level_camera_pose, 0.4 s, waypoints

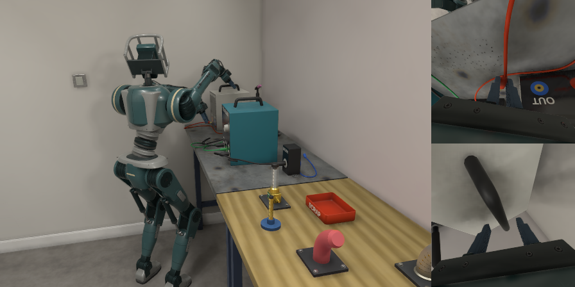R 111 313 2300, 60 70 38, -21 -32 93, 56. L -77 527 2141, 40 91 -12, 29 0 96, 13. Base. Camera 1487, -1 30 95, 100 3 0
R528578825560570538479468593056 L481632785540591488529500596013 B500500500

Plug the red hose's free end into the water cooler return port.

R528579825560570538479468593056 L471634823540591508480500598000
